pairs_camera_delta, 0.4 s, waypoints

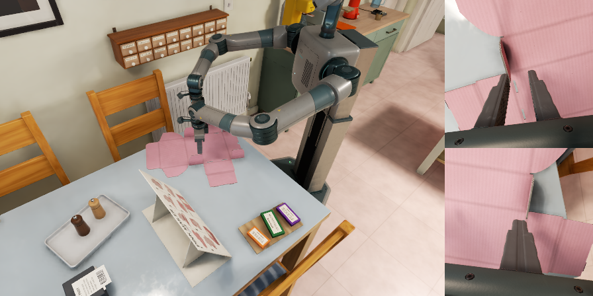R -143 -140 1564, -1 76 65, -22 -64 74, 0. L -118 3 1421, -3 66 75, -12 -75 66, 31. Base. Camera 1100, 2 -71 -70

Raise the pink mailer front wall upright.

R: position x=+88 y=-23 z=+20 rotation rx=+1.9 ry=+0.2 rz=-0.1 | L: position x=+18 y=-13 z=+22 rotation rx=-1.8 ry=+13.5 rz=+13.2 grip=+20 | base forward=+0 left=+0 turn_left=+0.0
